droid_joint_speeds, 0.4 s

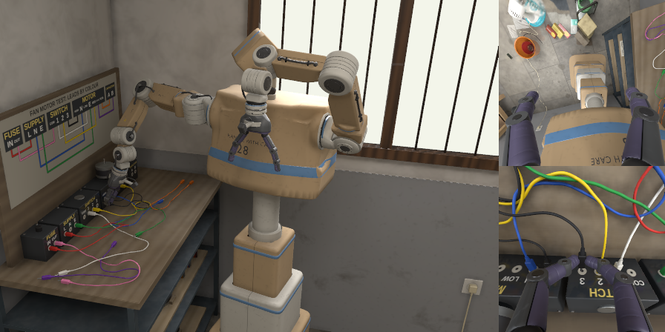R joints 77 111 -123 110 -37 -29 67, 106 -653 65, 8 -34 -94, 97 23 0, 6, tips 0 -11 145, 0 11 146. L joints 141 5 -92 98 -84 51 -85, 276 69 452, 0 0 -100, 0 -100 0, 126, tips 0 75 146, 0 -74 147. Torso joints 632. Base. Camera 1459 618 981, -83 -40 -38, -44 90 3

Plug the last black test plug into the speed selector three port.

[0.00, -0.12, -0.13, -0.14, 0.15, 0.06, -0.04, 1.00, 0.000, 0.019, -0.014, 0.000, -0.025, -0.022, 0.00, 0.01, 0.00, 0.01, 0.00, 0.00, 0.00, 0.00, 0.000, 0.000, 0.000, 0.000, 0.000, 0.000, 0.000, 0.000, 0.000, 0.000]
